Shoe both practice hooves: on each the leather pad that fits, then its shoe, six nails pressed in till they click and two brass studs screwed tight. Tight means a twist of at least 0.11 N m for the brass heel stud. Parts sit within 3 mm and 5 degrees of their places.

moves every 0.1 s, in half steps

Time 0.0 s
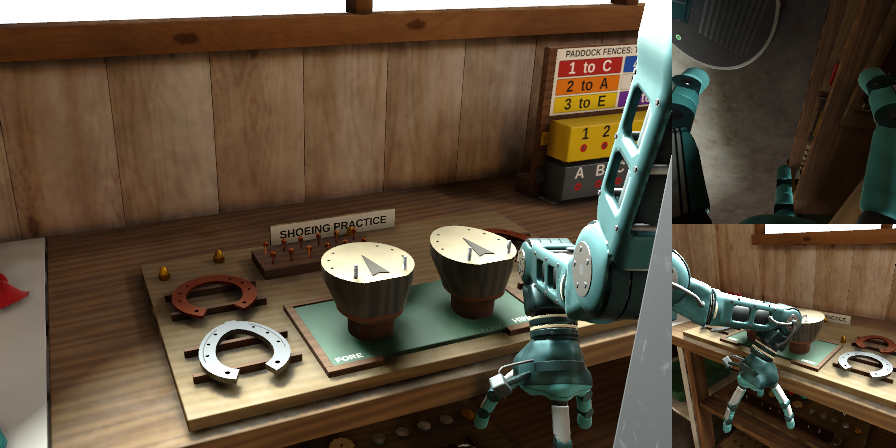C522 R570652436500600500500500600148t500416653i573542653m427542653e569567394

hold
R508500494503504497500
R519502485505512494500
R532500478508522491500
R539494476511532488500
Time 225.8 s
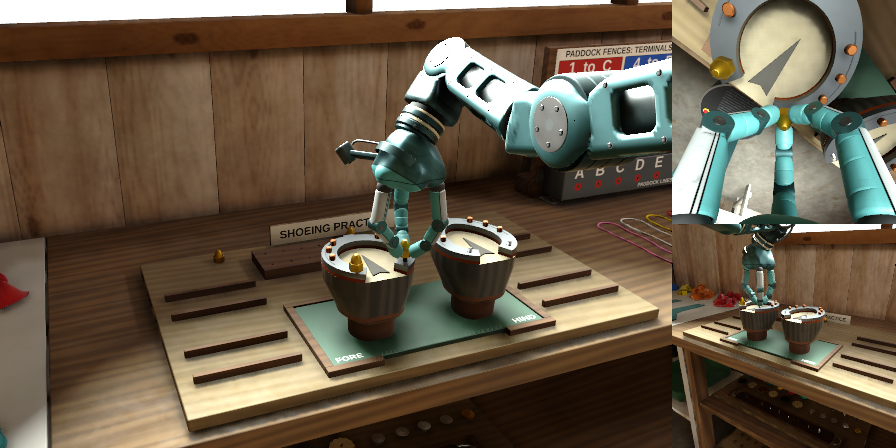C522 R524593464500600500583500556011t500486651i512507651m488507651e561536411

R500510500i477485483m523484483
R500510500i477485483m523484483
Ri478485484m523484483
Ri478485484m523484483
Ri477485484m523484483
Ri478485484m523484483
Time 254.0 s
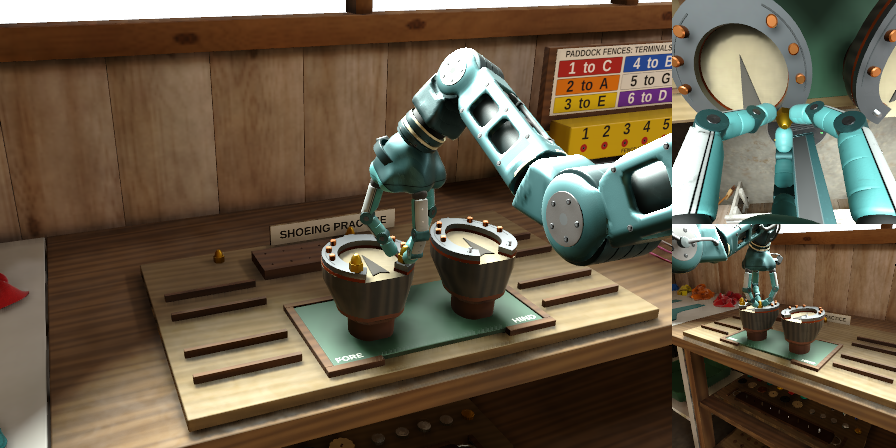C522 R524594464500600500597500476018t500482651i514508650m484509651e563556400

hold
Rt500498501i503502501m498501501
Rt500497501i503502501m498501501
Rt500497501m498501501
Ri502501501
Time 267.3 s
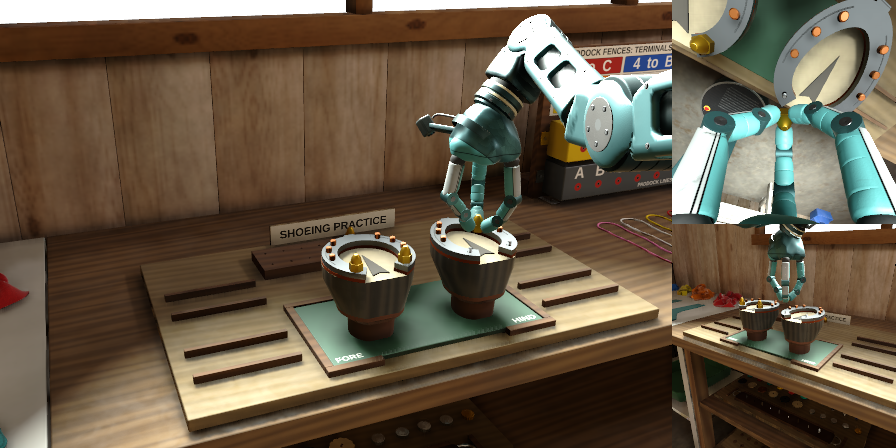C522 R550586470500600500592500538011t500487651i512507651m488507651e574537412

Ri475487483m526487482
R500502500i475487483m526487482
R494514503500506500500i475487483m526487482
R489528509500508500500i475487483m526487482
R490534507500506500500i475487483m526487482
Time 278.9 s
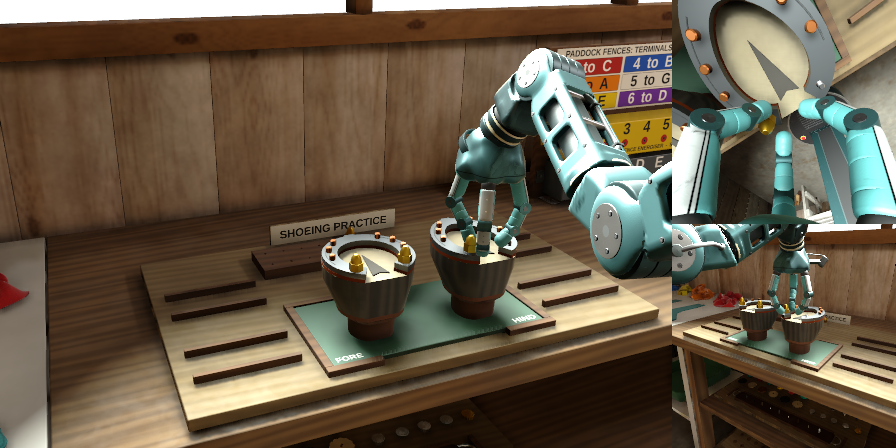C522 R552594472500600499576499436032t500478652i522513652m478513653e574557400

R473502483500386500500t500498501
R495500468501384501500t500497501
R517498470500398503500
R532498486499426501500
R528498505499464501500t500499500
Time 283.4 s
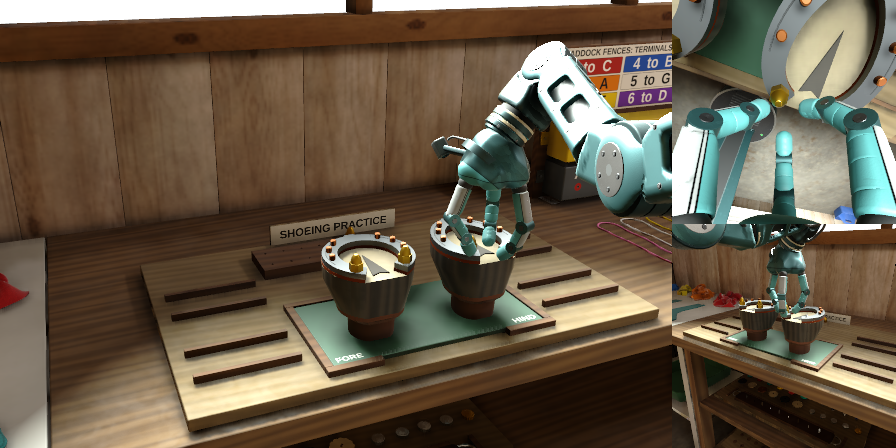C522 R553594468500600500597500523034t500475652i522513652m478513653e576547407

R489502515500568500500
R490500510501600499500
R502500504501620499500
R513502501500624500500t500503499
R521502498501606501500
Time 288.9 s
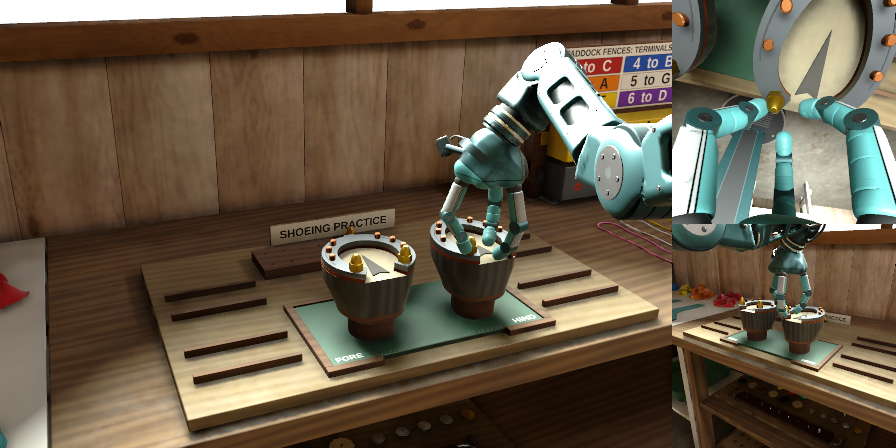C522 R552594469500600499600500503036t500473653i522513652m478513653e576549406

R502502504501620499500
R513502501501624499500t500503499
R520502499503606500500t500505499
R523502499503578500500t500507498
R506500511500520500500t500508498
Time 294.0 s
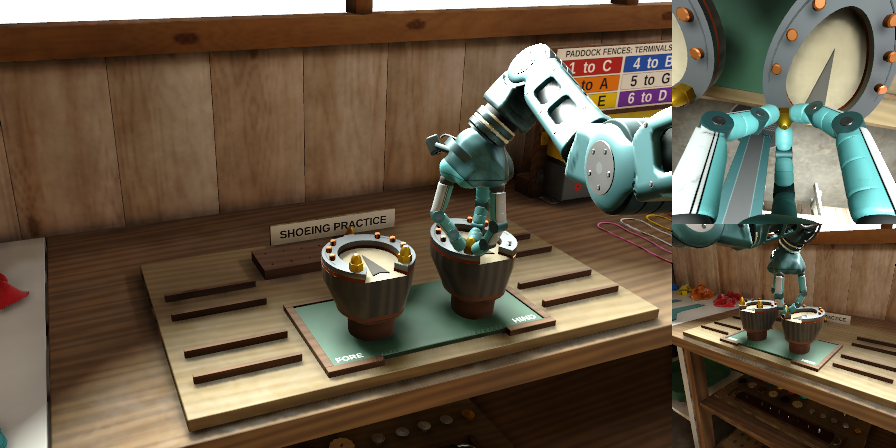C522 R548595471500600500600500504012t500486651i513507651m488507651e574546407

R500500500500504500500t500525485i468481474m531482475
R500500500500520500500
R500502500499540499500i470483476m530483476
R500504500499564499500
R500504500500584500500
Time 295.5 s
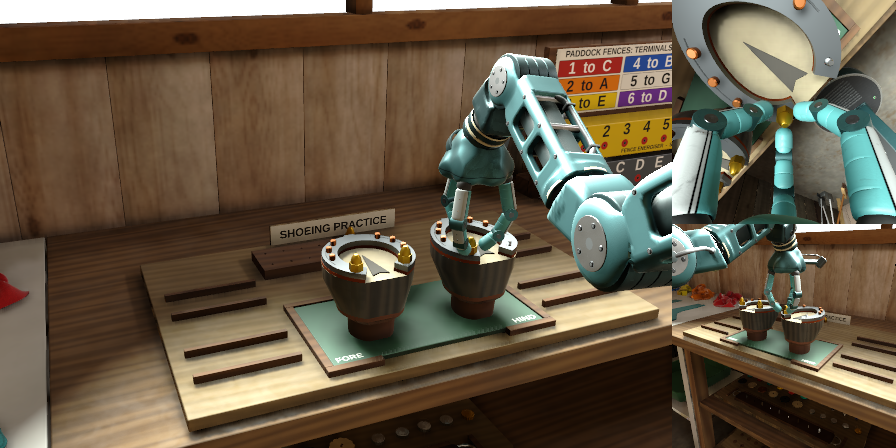C522 R548594471500600499546500411028t500477653i519511652m481511652e569561396

Ri502501500m499501500
Rt500501500i499499500
hold
hold
hold
hold
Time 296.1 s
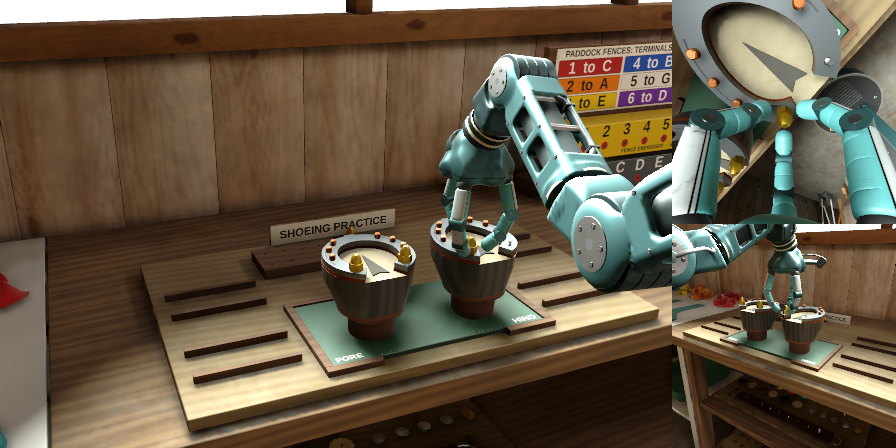C522 R548594471500600500546500411030t500477652i520511653m480512652e569561396

R500500500500462500500
R500500500500422500500
R501500501500402500500
R501500501500400500500
R501500501499400501500
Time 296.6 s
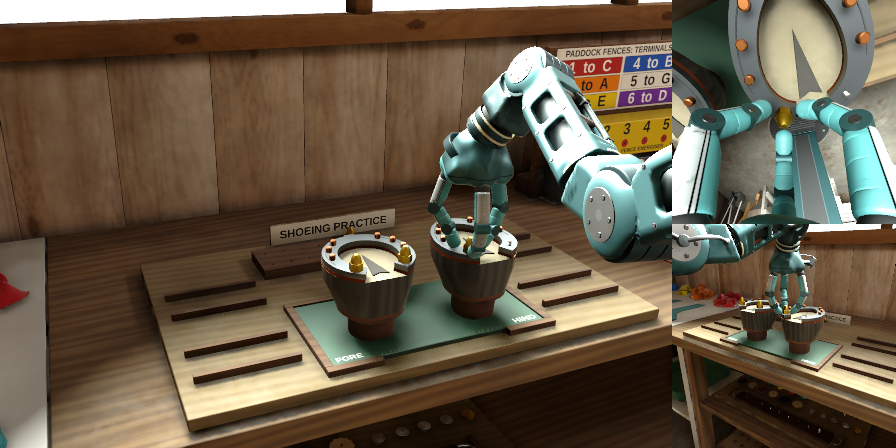C522 R548594471501600500592499461030t500477652i520511653m480512652e573556401

R499498501500400503500
R499500501500400503500
R500502500501408501500t500503500i497498500m502499500
R500502500500440500500t500508500i492496500m507496500
R500500500500476500500t500511500i490494500m510494500
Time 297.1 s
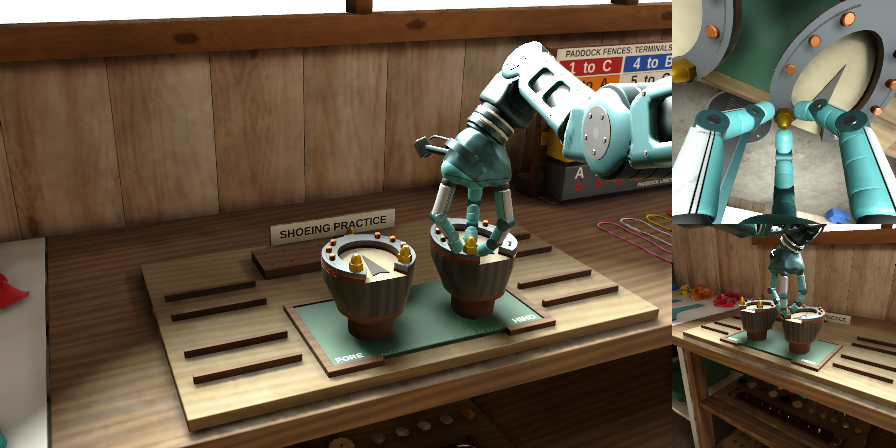C522 R548595471500600500595500530020t500482653i516509653m483510653e573539411

Rt500507497i491495495m509495496
R501500499500500500500t500501500i498499500m501499500
Rt500509496i488493494m511493494
Rt500517492i479488487m520488488
Rt500520489i475485482m525486483
R500500500500504500500i476486483m523486484
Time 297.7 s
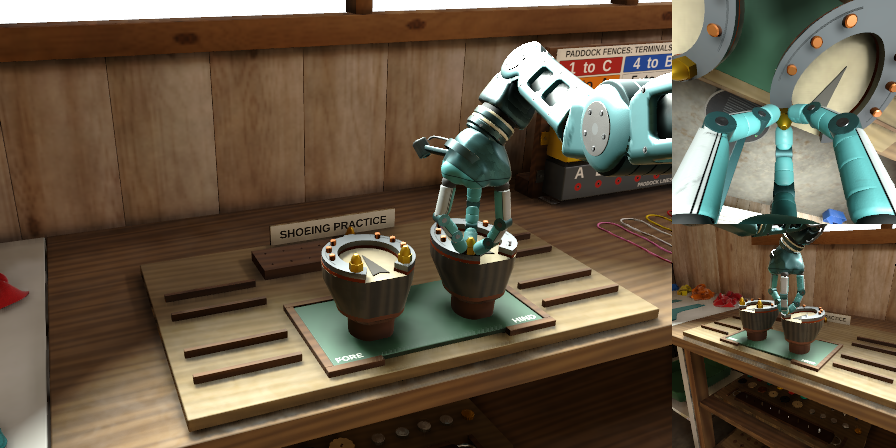C522 R548595471500600500595500531011t500487652i512507652m487507652e573538411

R500500500500520500500t500518490i477487484m522487485
R500500500500542500500t500520489i475485482m525486483
R500500500500570500500t500522487i472484479m527484480
R500500500500590500500t500524485i470483476m530483477
R500500500500602500500
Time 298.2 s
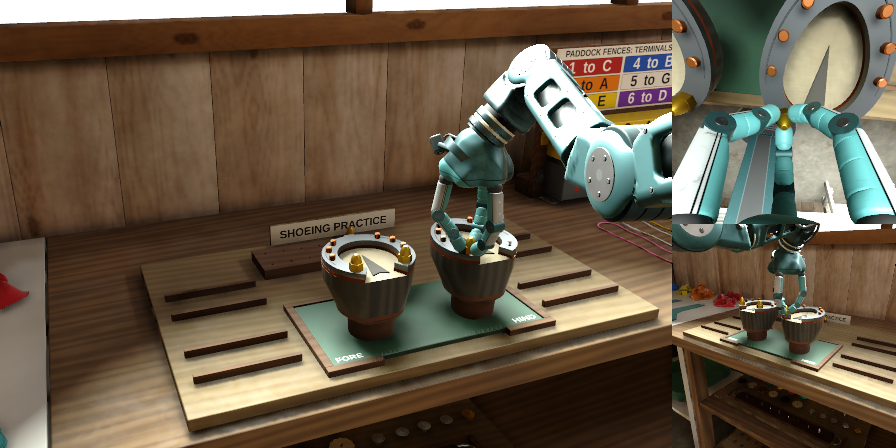C522 R548595471500600500600500496012t500486652i512507652m487508652e574549405

R501502499500606500500
R500510497499598499500t500520487i473484478m528484478
R498510496500584500500i474485479
R496508496500552500500t500514491i482489486m522488485
R496506496500522500500t500503498i495497497m508496496
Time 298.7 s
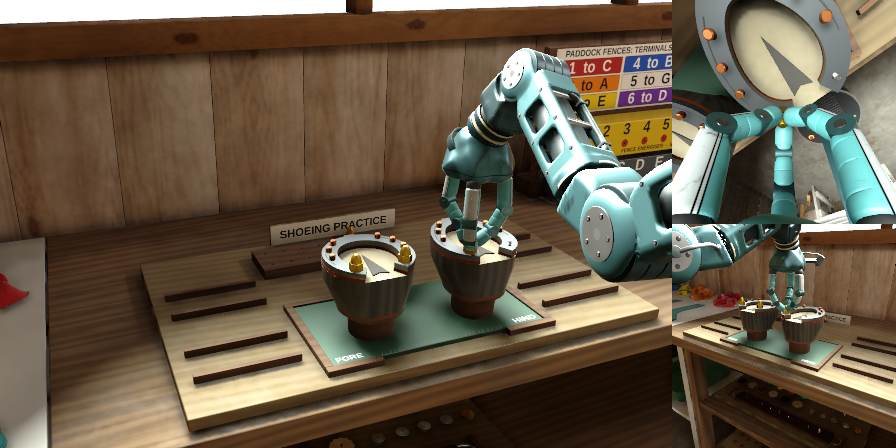C522 R549593472500600500565500424006t500489651i508504650m488507651e571559398

Rt500490502i511506502m493504501
Rt500488502i513507502m491505501
Rt500488502i513508502m490506502
Rt500495500i507504501m495503501
Rt500499500i501501501
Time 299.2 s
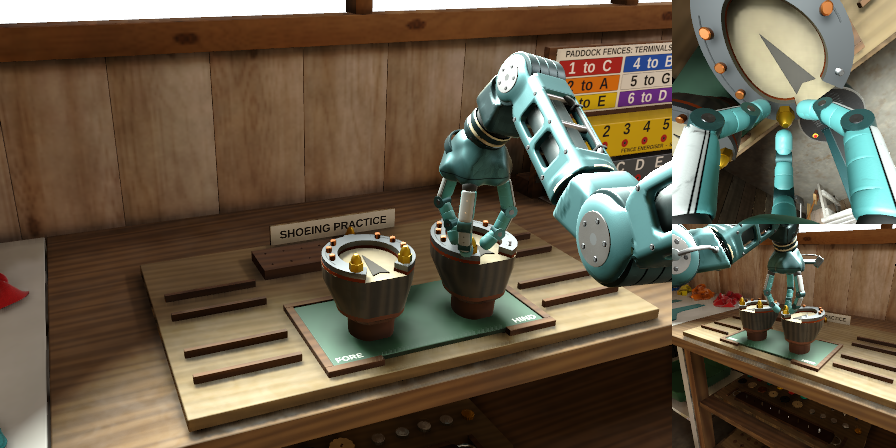C522 R548594471500600500563500423032t500476653i521512652m480512652e571560397

Rt500501500i499499500
Rt500501500m501500500
Rt500501500
hold
hold
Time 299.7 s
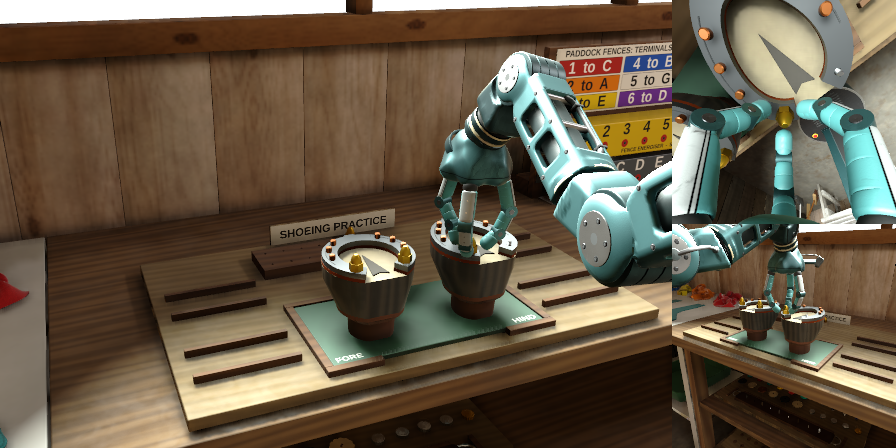C522 R548594471500600500563500423030t500477652i520512652m480511652e571560397

R500500500500458500500
R500500500500416500500
R501500501500396500500
R501500501499394501500
R501502501499394501500
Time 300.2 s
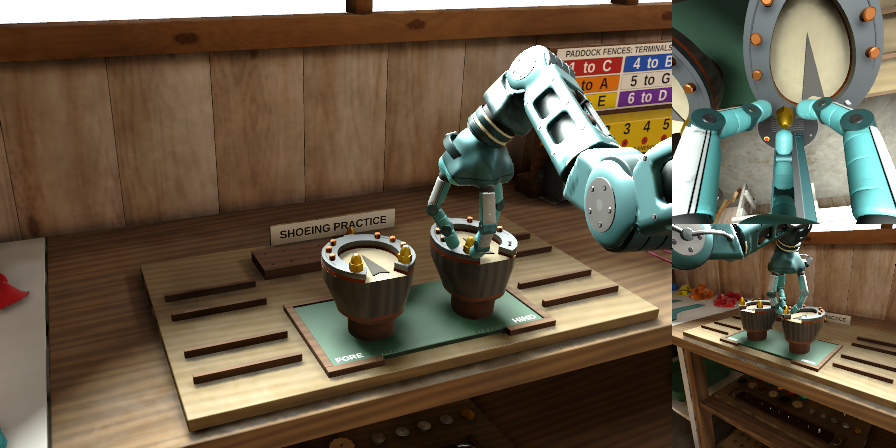C522 R548594471501600500597499477030t500477652i520512652m480511652e574552403

R501502501500400500500t500503500i498499500m502499500
R499502499500436500500t500508500i493496500m507496500
R499500499500474500500t500511500i490494500m510494500
R500500500t500507497i491495496m509495496
R500500500500500500500t500501500i499499500m501499500
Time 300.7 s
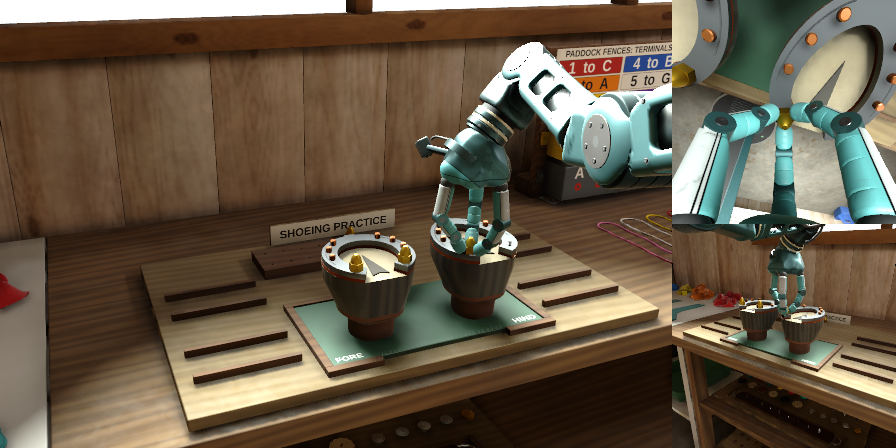C522 R548594471500600500597500524014t500486653i514508653m487508653e573540410

Rt500509495i488493493m512493493
R500498500t500519490i477487485m523486485
Rt500527483i467481473m533481473
R500498500500502500500m533481473
R500498500500518500500
R501498501500538500500
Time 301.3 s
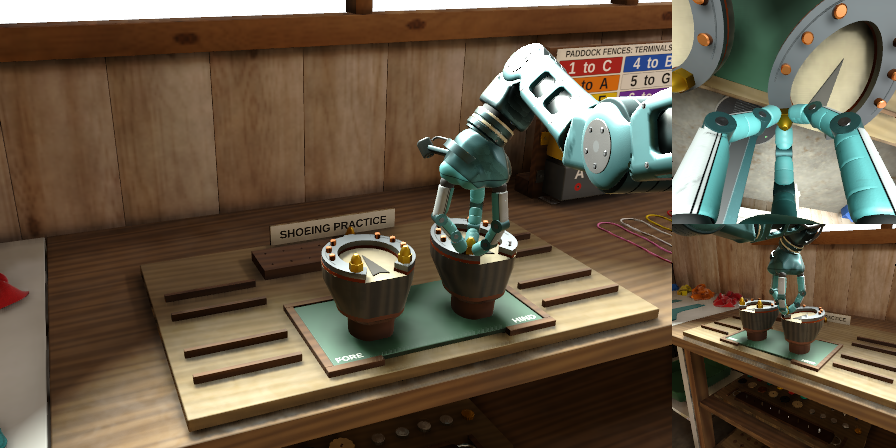C522 R548595471500600500599500516011t500487651i512507652m488507652e573542409

R501498501500566500500i469482474
R501498501500588500500
R500498500503592500500
R500498500503582500500t500520488i475485482m526485481
R500496500500552500500t500507497i490494495m510494495
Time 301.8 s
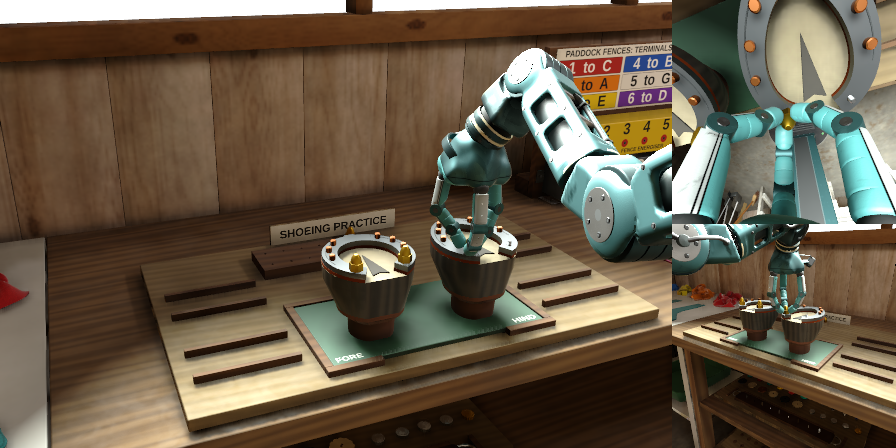C522 R547594471500600501587501451010t500492649i514508653m487507652e573556401

R507496498499524499500t500496502i498499500m501500500
Rt500493503i499500499m500500499
Rt500494502i500500499m500500499
R503502497t500496500i501501499m499500499
Rt500493500i505503500m495503500
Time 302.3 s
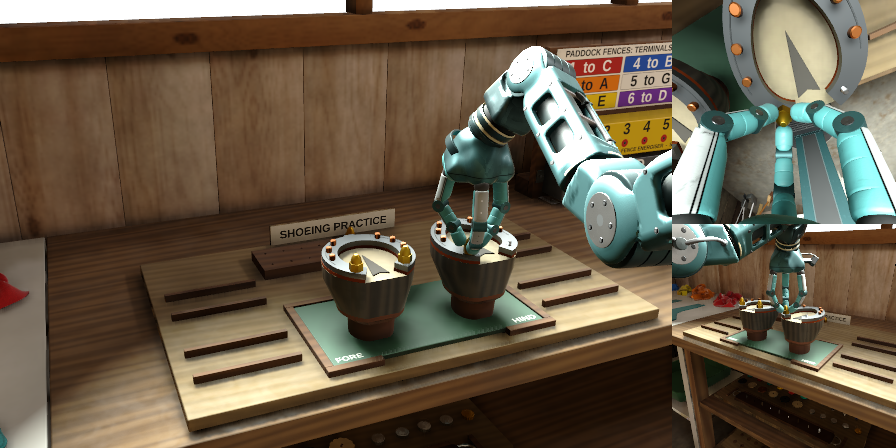C522 R548593471500600500585500447017t500484652i515509652m485509652e573557400

Rt500492500
hold
Rt500498501i502501500
hold
hold
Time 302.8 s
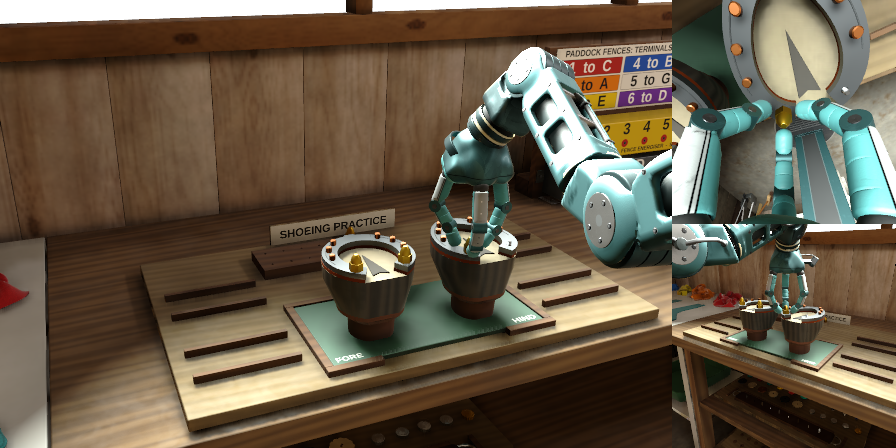C522 R548594471500600500585500447029t500477653i519511652m481511653e573557400

hold
hold
hold
R494482497500496500500t500495500i505503500m495503500
R488464495500490500500t500489500i510506500m490505500
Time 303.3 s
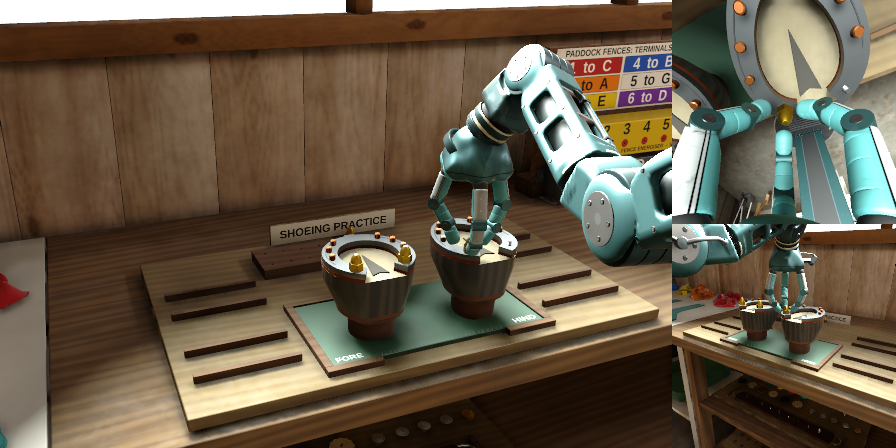C522 R547592471500600500586500448034t500475653i522513652m478513653e573556400

R477460492500482500500t500488500i510506500m490506500
R470472488500474500500
R463484487500468500500
R461492486500466500500
R461498486499468501500
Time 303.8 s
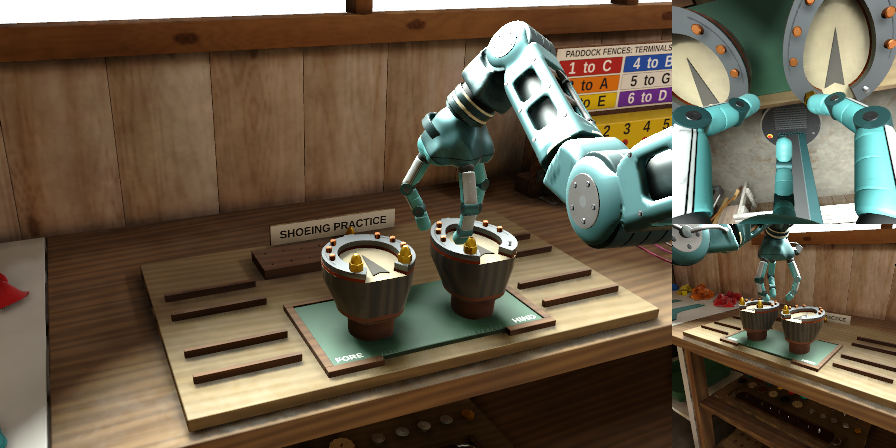C522 R539586468500600500596500471054t500465653i530517652m470517653e569553402

R466504487499472501500
R474506490500478500500
R483504492500484500500
hold
R497500500
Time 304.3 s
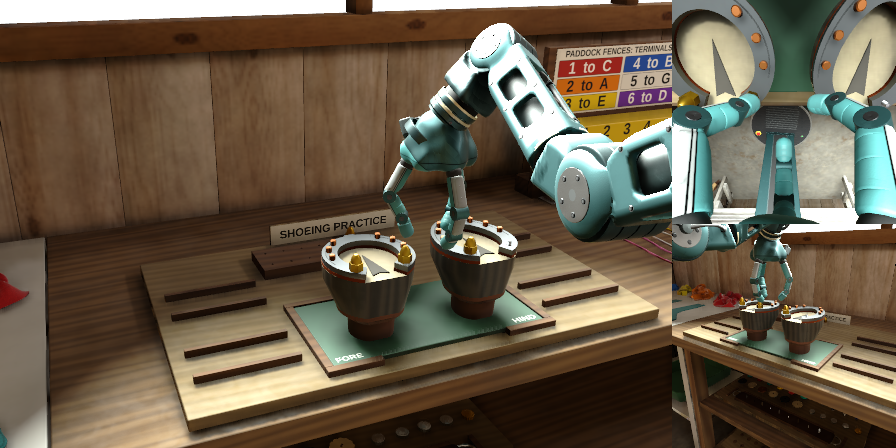C522 R534587466500600500599500485054t500464653i530517652m470518653e566551403

hold
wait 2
B505500500
B515500500
B527500500
B538500501
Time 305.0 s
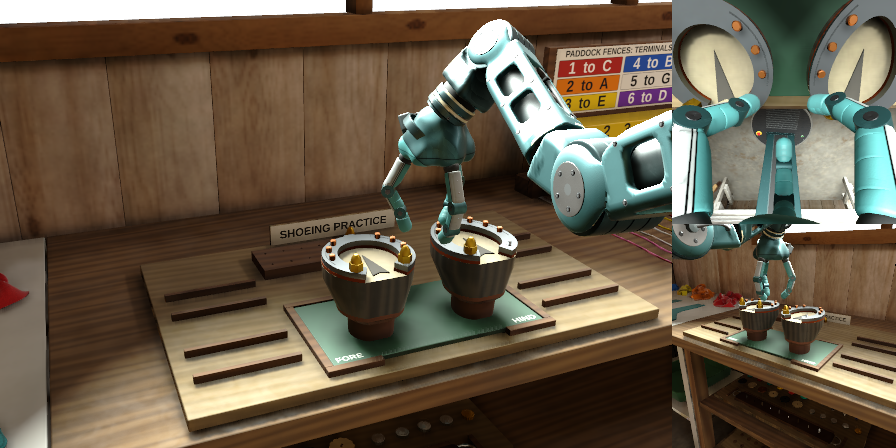C522 R533586470500600501599500485054t500464653i530517652m470518653e565551408

B547500502
B556500502
B562500501
B567500501
B569500501
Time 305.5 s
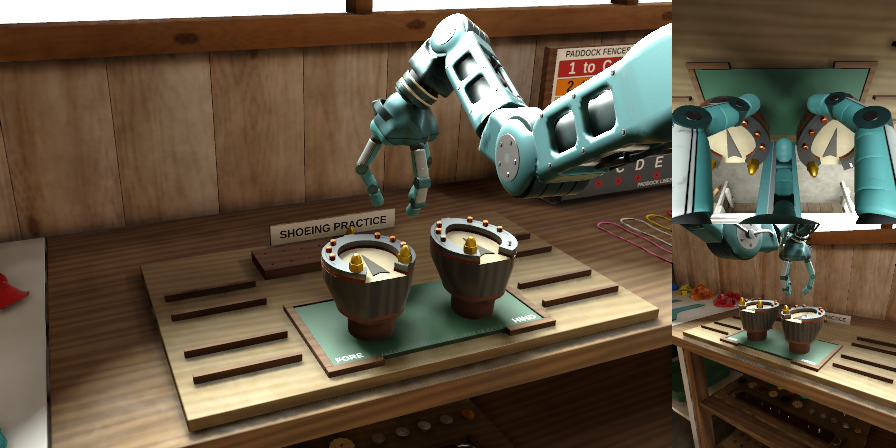C522 R525587498500600500599500485054t500464653i530517652m470518653e557551435

B571500500
B571500500
B569500500
B563500500
B557500500
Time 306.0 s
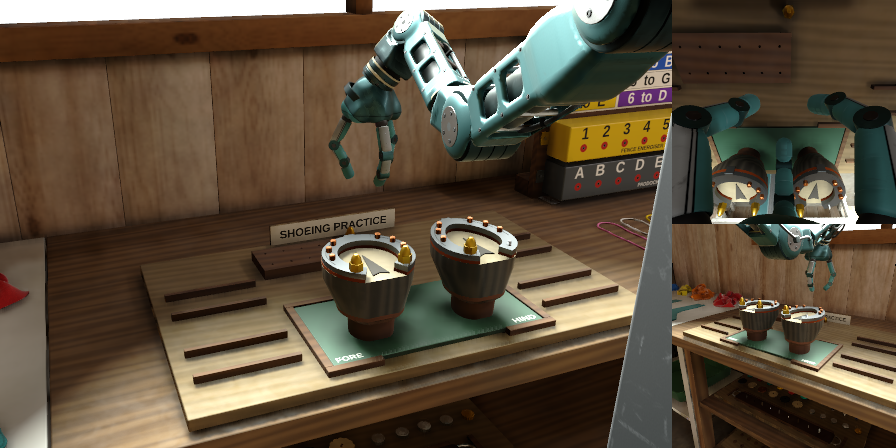C522 R514588533500600500599500485054t500464653i530517652m470518653e547551469

B550500500
B541500500
B530500500
B519500500
hold
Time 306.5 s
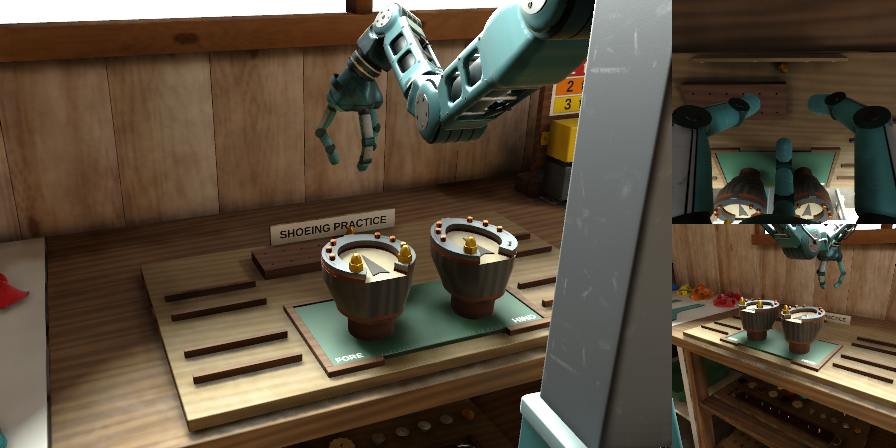C522 R509588552500600499599500485054t500464653i530517652m470518653e541551488

hold
hold
hold
hold
hold
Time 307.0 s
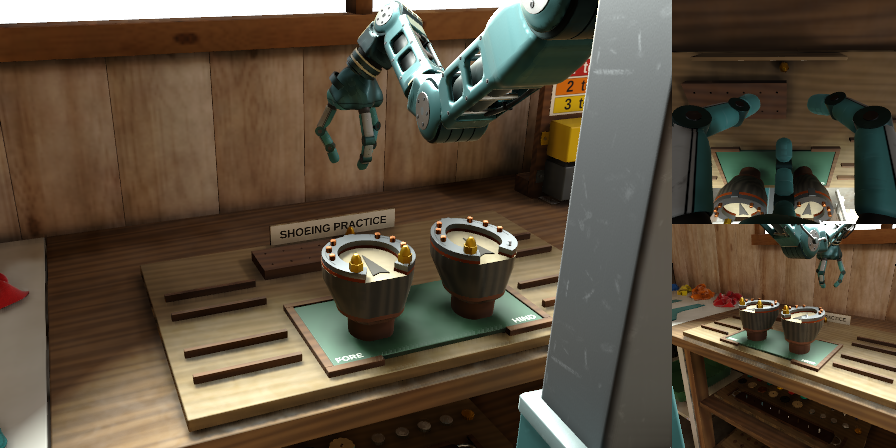C522 R509587551500600500599500485054t500464653i530517652m470518653e541551488

hold
hold
hold
hold
hold
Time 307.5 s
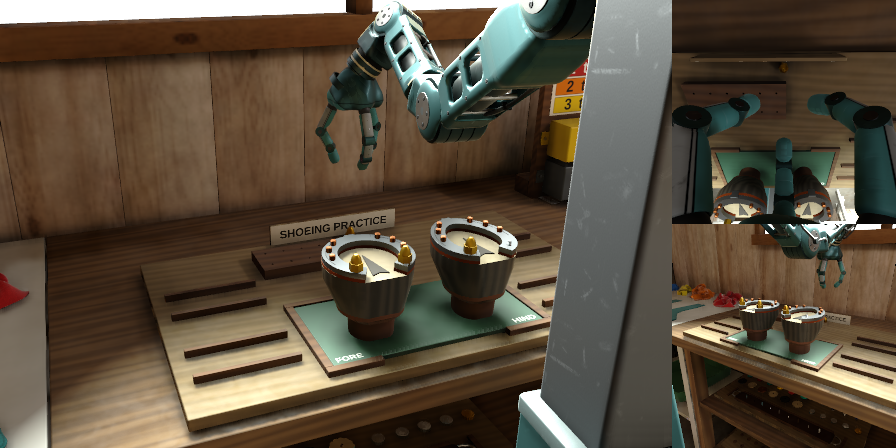C522 R509587551500600500599500485054t500464653i530517652m470518653e541551488

R500520503
R500542503
R499566501
R497580503
R497588503
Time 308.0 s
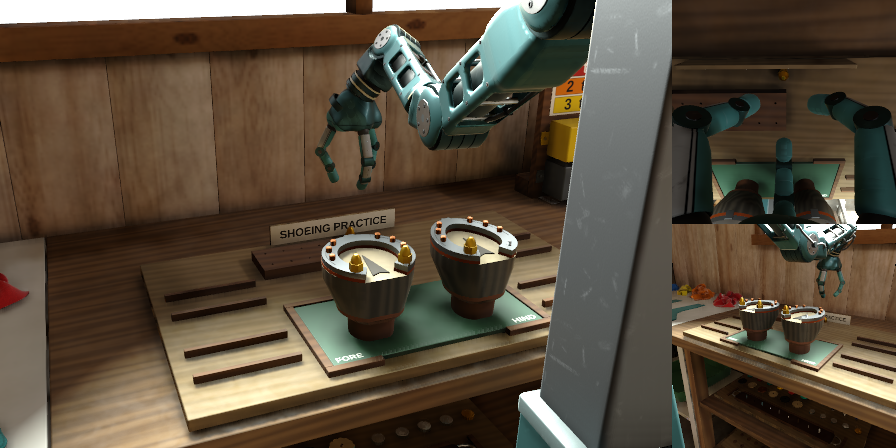C522 R509599552500600500599500485054t500464653i530517652m470518653e542553486

R499582504
R500564503
R499544501
R500522500
hold
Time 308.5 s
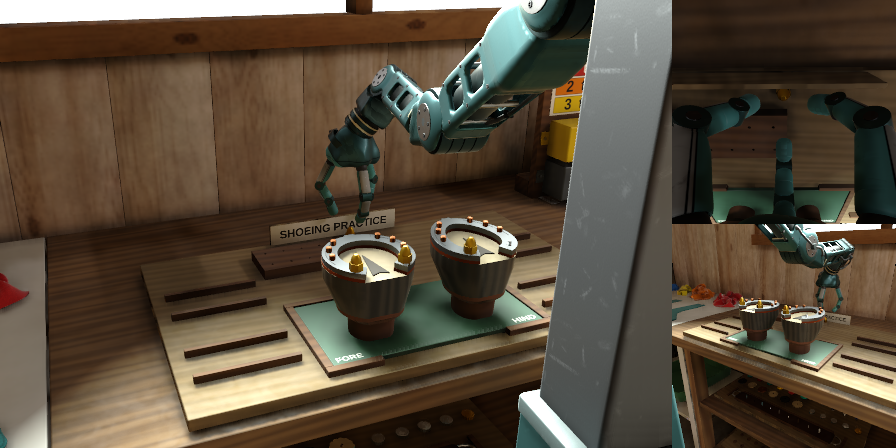C522 R509614552500600500599500485054t500464653i530517652m470518653e542554486

hold
hold
R488498510509500503500
R477496522517500508500
R466494528523498511500
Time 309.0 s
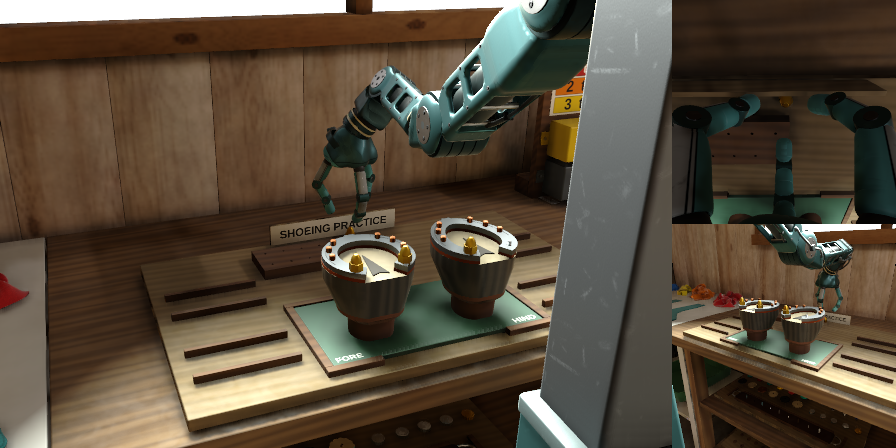C522 R506614554498600505599503485054t500464653i530518652m470518653e541556485

R462494532524498509500
R466502528520500508500
R475514521516500507500
R488528510
R496536504
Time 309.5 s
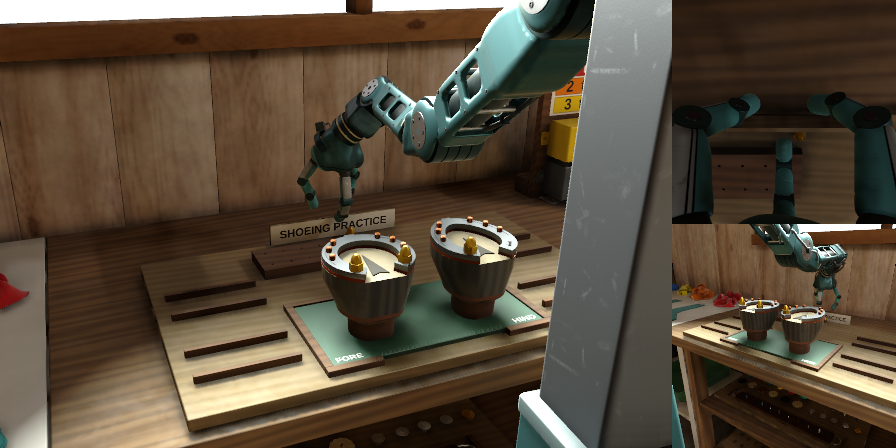C522 R499616561492597521599511487054t500464653i530518652m470518653e539557483

R500538500
R500534500
R501524501
R506514503
R514508505
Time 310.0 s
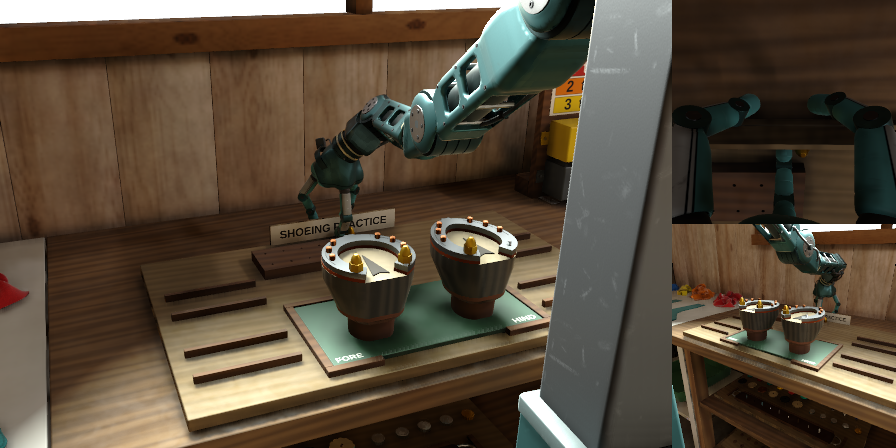C522 R499623561492597521599511487054t500464653i530518652m470518653e539555485

R523504508
R529500508
R533500503
R531500499
R530500495
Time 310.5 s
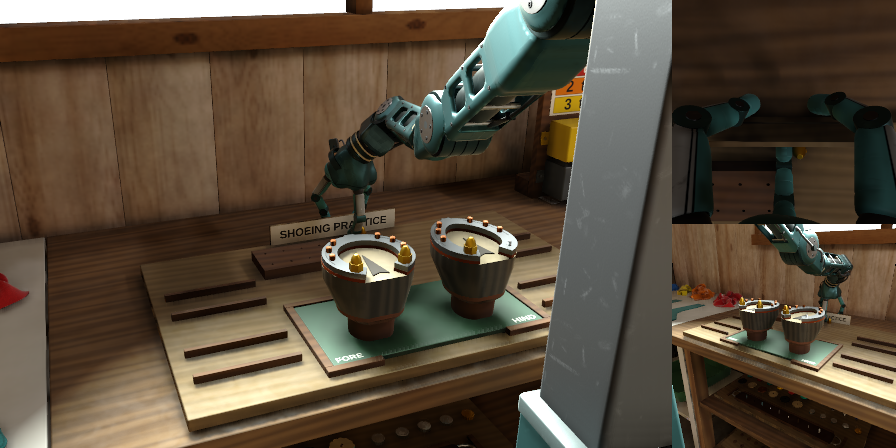C522 R506623562491597521599511487054t500464653i530518652m470518653e543556485

R527498492
R525498491
R514494497
R501486501
R493466504
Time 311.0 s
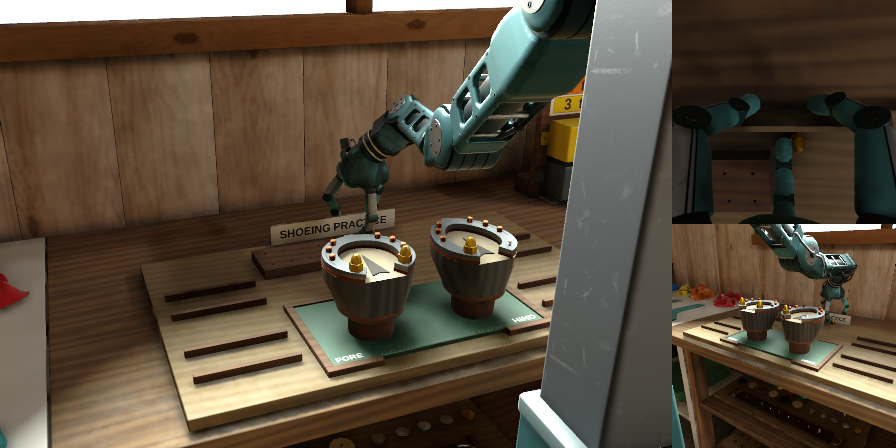C522 R511622561491597521599511487054t500464653i530518652m470518653e546559483

R497452500499500499500
R510456490490500496500
R522468479480500492500t500503500i498499500m503498500
R529486472474502490500t500509500i493496500m508496500
R530500468474500490500t500504500i498499500m502499500
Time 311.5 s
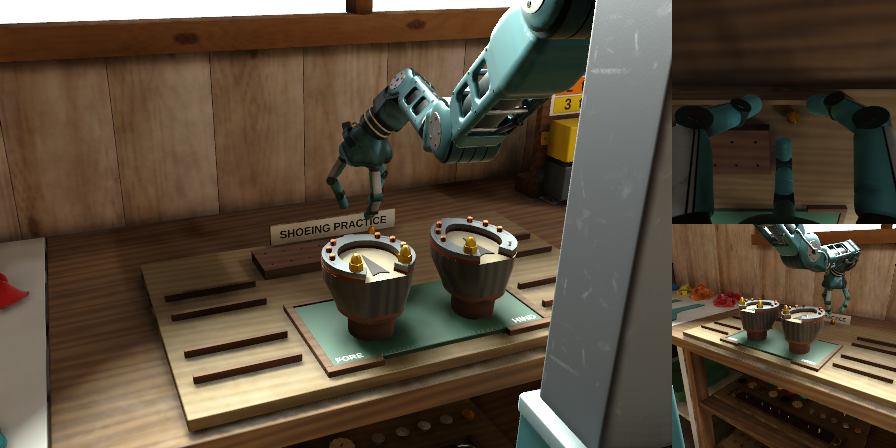C522 R514613558496599510599505486048t500468653i528516652m472516653e546557485

R523510472480500492500t500509497i489494496m511494496
R513512480488500495500t500503500i498499500m502499500
Rt500504501i497498501m503498501
R501504496t500502501i499500502m501500502
Rt500504499i496498499m505497499
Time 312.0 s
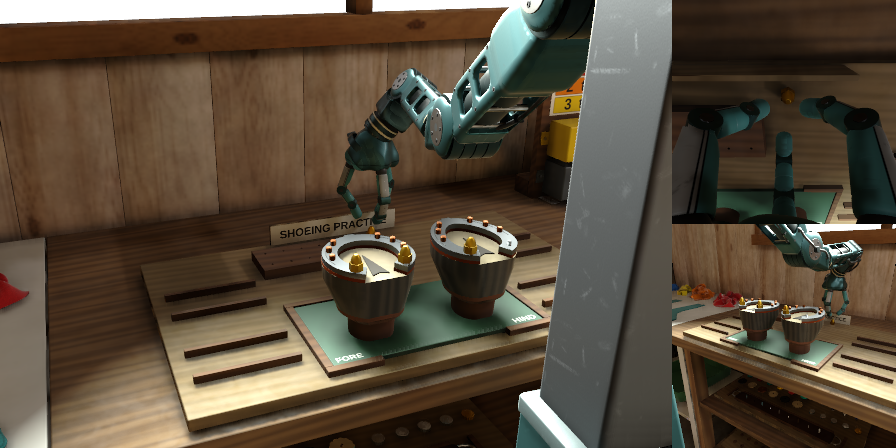C522 R517615553500600500599500486034t500475653i523513652m478513653e546556485

Rt500514494i483490492m518490491
Rt500499500i499500500m500500499
Rt500496502m495503502
R496504499t500488503i512507504m487508504
R491510495t500487501i513507502m487508502
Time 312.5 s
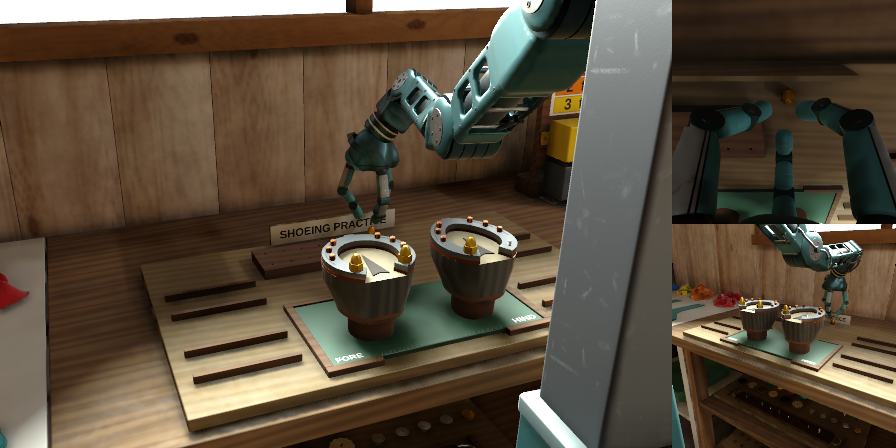C522 R517616553500600500599500486031t500476652i520512652m480512652e546556485

R488514492499500501500t500484500i515509501m485509501
R488516492t500487500i512507500m488507500
R491512495
R494510497m497502500
R497510500
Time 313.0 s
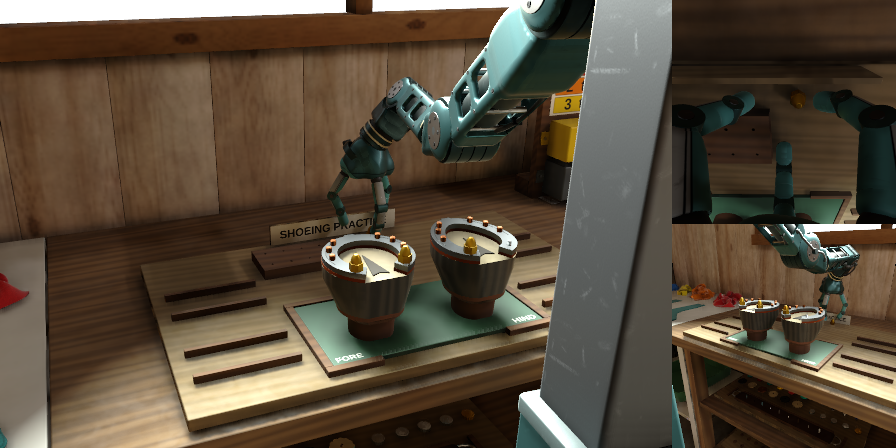C522 R515619551500600500599500486066t500459653i535520653m465520652e545557484

R500514500
R500518500
R500520500
R500518500
R500514500
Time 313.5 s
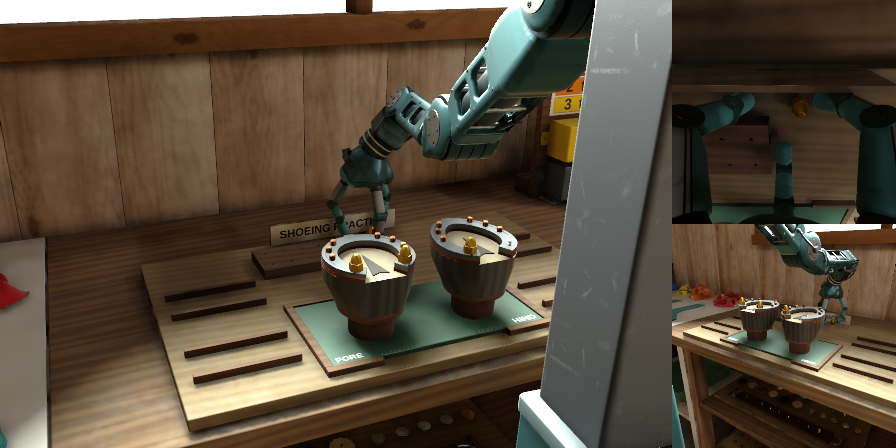C522 R515623551499600499599500486066t500459653i536521653m464521652e545556485

R501512501
R500508500
R500506500
R500502500
Rt500506500i495497500m505497500
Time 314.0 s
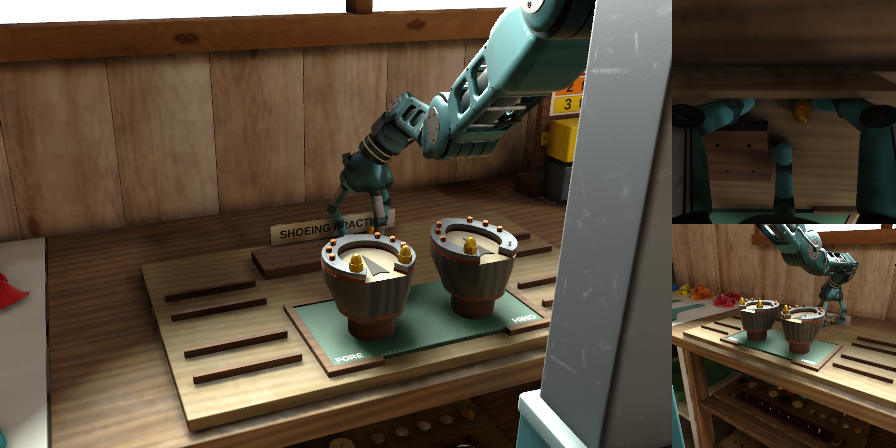C522 R515625551499600500599500486066t500459653i536521652m464521652e545556485

Rt500511500i490494500m510494500
Rt500512500i490494500m510494500
Rt500512500i489494500m511494500
Rt500512500i489494500m511494500
Rt500512500i489494500m511494500
